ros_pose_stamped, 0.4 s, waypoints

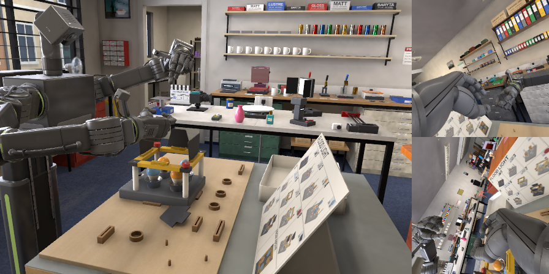R 554 -228 329, -31 93 19, 88 35 -32, 6, tips 14 25 89, 15 51 90, 5 36 57, -8 34 51, -18 34 46. L 550 -121 410, 0 -66 -76, -50 65 -57, 19, tips 13 -24 105, 20 -55 105, 5 -55 105, -9 -34 55, -18 -33 49. Base. Camera 859 -964 476, -23 94 -26, 97 25 3
right_pose: {position: {x: 0.5536, y: -0.2283, z: 0.3286}, orientation: {x: -0.453, y: -0.445, z: -0.343, w: 0.692}}
right_gripper: {position: 0.0056}
right_thumb: {thumb_x: 0.0144, thumb_y: 0.0255, thumb_z: 0.0888}
right_index: {index_x: 0.0153, index_y: 0.0510, index_z: 0.0896}
right_middle: {middle_x: 0.0054, middle_y: 0.0363, middle_z: 0.0573}
right_ring: {ring_x: -0.0082, ring_y: 0.0342, ring_z: 0.0508}
right_little: {little_x: -0.0179, little_y: 0.0337, little_z: 0.0459}
left_pose: {position: {x: 0.5503, y: -0.1208, z: 0.4101}, orientation: {x: 0.243, y: -0.905, z: 0.337, w: 0.093}}
left_gripper: {position: 0.0189}
left_thumb: {thumb_x: 0.0130, thumb_y: -0.0238, thumb_z: 0.1047}
left_index: {index_x: 0.0201, index_y: -0.0553, index_z: 0.1053}
left_middle: {middle_x: 0.0050, middle_y: -0.0553, middle_z: 0.1052}
left_ring: {ring_x: -0.0087, ring_y: -0.0336, ring_z: 0.0554}
left_little: {little_x: -0.0182, little_y: -0.0330, little_z: 0.0494}
base: {forward: 0.0000, left: 0.0000, turn_left: 0.000}

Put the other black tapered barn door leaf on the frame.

right_pose: {position: {x: 0.5539, y: -0.2283, z: 0.3298}, orientation: {x: -0.445, y: -0.438, z: -0.349, w: 0.699}}
right_gripper: {position: 0.0009}
right_thumb: {thumb_x: 0.0146, thumb_y: 0.0285, thumb_z: 0.0906}
right_index: {index_x: 0.0154, index_y: 0.0452, index_z: 0.0918}
right_middle: {middle_x: 0.0053, middle_y: 0.0366, middle_z: 0.0629}
right_ring: {ring_x: -0.0083, ring_y: 0.0338, ring_z: 0.0558}
right_little: {little_x: -0.0175, little_y: 0.0331, little_z: 0.0498}
left_pose: {position: {x: 0.5516, y: -0.1291, z: 0.4115}, orientation: {x: 0.242, y: -0.899, z: 0.352, w: 0.095}}
left_gripper: {position: 0.0197}
left_thumb: {thumb_x: 0.0129, thumb_y: -0.0236, thumb_z: 0.1044}
left_index: {index_x: 0.0201, index_y: -0.0556, index_z: 0.1058}
left_middle: {middle_x: 0.0050, middle_y: -0.0556, middle_z: 0.1053}
left_little: {little_x: -0.0183, little_y: -0.0331, little_z: 0.0489}
base: {forward: -0.0001, left: -0.0001, turn_left: -0.001}
